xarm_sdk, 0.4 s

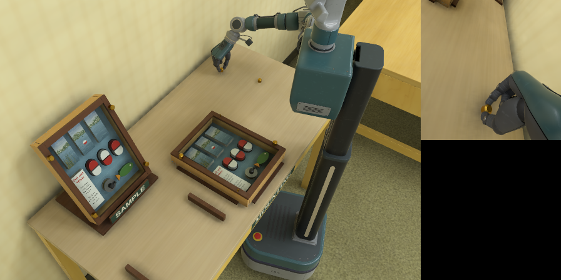R 460 -404 26, 0 0 -100, 64 77 0, 5, tips 15 31 124, 17 58 125, 6 44 68, -10 40 60, -21 40 54. Base. Camera 100 1062 1326, 17 -61 -77, -96 -27 0
arm.set_servo_cartesian([460.0, -403.6, 26.5, 179.9, -0.2, 140.4])
arm.set_gripper_position(44)
arm.move_thumb(15.0, 31.0, 124.0)
arm.move_index(16.5, 58.3, 125.4)
arm.move_middle(6.3, 43.6, 67.6)
arm.move_ring(-9.6, 40.1, 59.8)
arm.move_little(-21.2, 39.9, 54.2)
base.move(0.0, 0.0, 0.0)

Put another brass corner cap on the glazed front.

arm.set_servo_cartesian([452.9, -373.4, 99.8, 179.8, -0.2, 140.5])
arm.set_gripper_position(0)
arm.move_thumb(17.0, 42.0, 121.0)
arm.move_index(18.1, 46.7, 121.2)
arm.move_middle(6.4, 43.6, 63.9)
arm.move_ring(-10.5, 41.9, 56.0)
arm.move_little(-21.3, 41.2, 51.6)
base.move(0.0, 0.2, 0.0)
